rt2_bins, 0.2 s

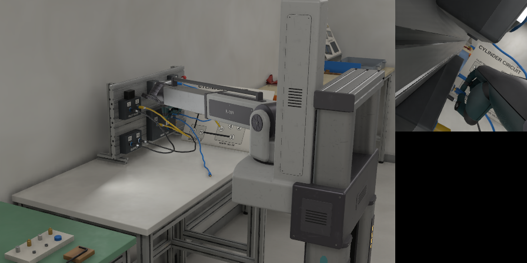R 766 -541 141, 16 -27 -95, -4 -96 27, 0, tips 16 38 104, 19 57 104, 7 33 70, -8 29 64, -17 31 56. Base. Camera -551 1724 809, 44 -86 -27, -89 -46 0

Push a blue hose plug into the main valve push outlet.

0 129 128 128 128 127 129 255 128 128 128 128 128 128 128 128 128 128 128 128 128 128 128 128 128 128
